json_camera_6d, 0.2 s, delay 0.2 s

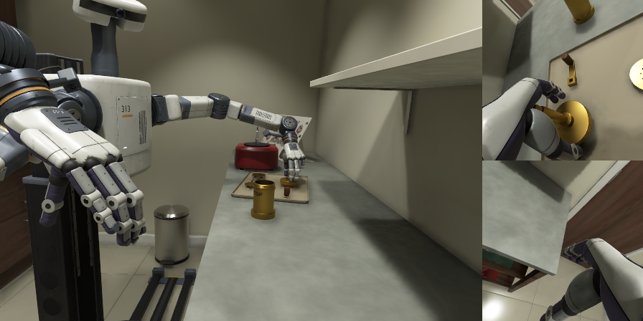R -179 73 366, -3 98 19, 98 7 -19, 96, tips 15 -12 123, 21 106 124, 4 106 125, -13 107 122, -28 104 102. L 200 65 1269, -3 98 19, -15 -19 97, 82, tips 15 1 124, 24 -95 125, 6 -96 125, -10 -40 66, -21 -39 59. Base. Camera 1147, 3 -98 -19
{"right": {"position": [-0.179, 0.073, 0.366], "rotation": [0.196, -0.181, 0.964, 0.980, 0.067, -0.187], "gripper": 0.096, "thumb": [0.015, -0.012, 0.123], "index": [0.021, 0.106, 0.124], "middle": [0.004, 0.106, 0.125], "ring": [-0.013, 0.107, 0.122], "little": [-0.028, 0.104, 0.102]}, "left": {"position": [0.200, 0.065, 1.269], "rotation": [-0.989, 0.002, -0.147, -0.145, -0.192, 0.971], "gripper": 0.082, "thumb": [0.015, 0.001, 0.124], "index": [0.024, -0.095, 0.125], "middle": [0.006, -0.096, 0.125], "ring": [-0.010, -0.040, 0.066], "little": [-0.021, -0.039, 0.059]}, "base": [0.000, 0.000, 0.000]}

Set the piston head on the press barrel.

{"right": {"position": [-0.179, 0.073, 0.366], "rotation": [0.196, -0.181, 0.964, 0.980, 0.067, -0.187], "gripper": 0.096, "thumb": [0.015, -0.012, 0.123], "index": [0.021, 0.106, 0.124], "middle": [0.004, 0.106, 0.125], "ring": [-0.013, 0.107, 0.122], "little": [-0.028, 0.104, 0.102]}, "left": {"position": [0.199, 0.074, 1.271], "rotation": [-0.989, 0.005, -0.147, -0.145, -0.191, 0.971], "gripper": 0.064, "thumb": [0.015, -0.006, 0.124], "index": [0.024, -0.085, 0.125], "middle": [0.006, -0.086, 0.125], "ring": [-0.010, -0.040, 0.066], "little": [-0.021, -0.039, 0.059]}, "base": [0.000, 0.000, 0.000]}
